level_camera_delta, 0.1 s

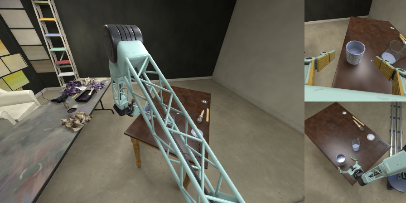R -97 684 849, 37 62 69, 88 0 -47, 159. Camera 1604, 0 56 83, 100 0 0

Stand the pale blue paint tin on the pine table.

R495486495489500506500
